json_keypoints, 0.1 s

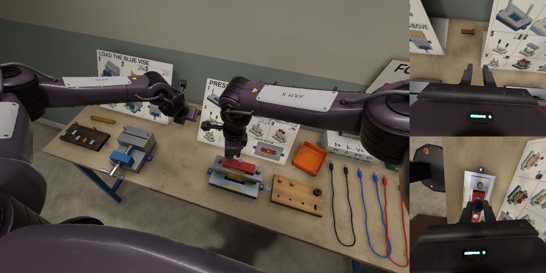R 499 59 1032, 0 -1 -100, 97 25 0, 25. L 615 262 1042, 54 0 -84, 0 -100 0, 23. Base. Camera 128 29 1616, 57 19 -80, 32 -95 0
{"right": {"points": [498.6, 60.3, 1152.0, 476.8, 53.6, 1032.0, 520.2, 65.0, 1031.9]}, "left": {"points": [550.0, 262.0, 1142.2, 615.4, 240.3, 1041.6, 615.4, 283.8, 1041.6]}, "base": [0.0, 0.0, 0.000]}

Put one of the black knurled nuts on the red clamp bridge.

{"right": {"points": [498.4, 62.5, 1134.1, 488.8, 59.5, 1014.1, 508.2, 64.6, 1014.1]}, "left": {"points": [550.6, 260.5, 1142.4, 616.0, 239.0, 1041.7, 616.0, 282.4, 1041.8]}}
